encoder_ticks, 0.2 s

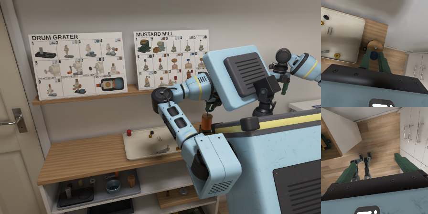R joints 163 58 -95 100 118 -115 47, 437 -335 275, 0 0 -100, 0 -100 0, 110. L joints 143 18 -81 108 83 -99 -91, 495 23 206, 50 1 -87, 1 -100 0, 23. Torso joints 329. Base. Camera -441 551 674, 89 -23 -40, -26 -97 -1
3902,2704,968,3183,3389,743,2587,110,3671,2250,1131,3274,2994,918,1015,23,329,0,0,2048

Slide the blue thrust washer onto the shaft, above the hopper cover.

3902,2705,969,3183,3389,743,2587,110,3672,2246,1131,3268,2987,920,1012,19,329,0,0,2048
